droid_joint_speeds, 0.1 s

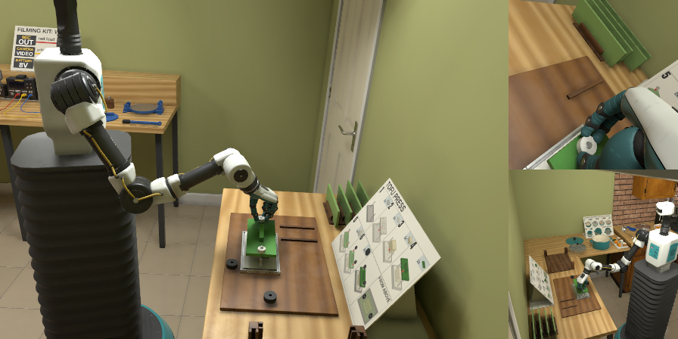R joints 22 11 93 19 -78 -9, 552 -269 103, 0 3 -100, 98 20 1, 16, tips 15 29 125, 24 59 126, 6 61 125, -10 43 56, -22 42 50. Torso joints 462. Base. Camera 174 -1401 816, 26 87 -42, 96 -26 6

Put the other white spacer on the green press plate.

[0.00, 0.00, -0.04, 0.00, 0.04, -0.01, 0.99, -0.013, -0.051, 0.011, 0.009, 0.035, 0.010, 0.001, 0.019, 0.005, 0.000, 0.000, 0.000, 0.000, 0.000, 0.000, 0.000, 0.000, 0.000, 0.00]
